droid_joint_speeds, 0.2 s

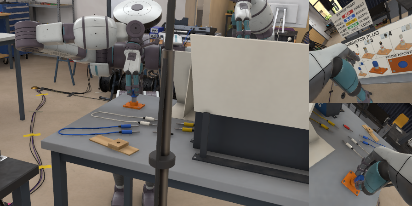R joints 150 32 -83 130 -95 101 -73, 566 11 75, -13 4 -99, 97 -18 -14, 15, tips 22 40 153, 34 74 155, 8 76 154. L joints 146 85 -48 120 98 -108 36, 499 448 288, 1 0 -100, -100 0 -1, 119, tips 22 14 152, 30 -130 154, 6 -130 154. Torso joints 193. Base. Camera 2045 73 515, -95 2 -32, 1 100 3

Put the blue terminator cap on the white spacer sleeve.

[0.05, -0.04, -0.07, 0.20, -0.32, 0.07, 0.20, 1.00, 0.000, 0.000, 0.000, 0.000, 0.000, 0.000, 0.000, 0.000, 0.000, 0.00, 0.00, 0.00, 0.00, 0.00, 0.00, 0.00, 0.00, 0.000, 0.000, 0.000, 0.000, 0.000, 0.000, 0.000, 0.000, 0.000, 0.000, 0.000, 0.000, 0.00]
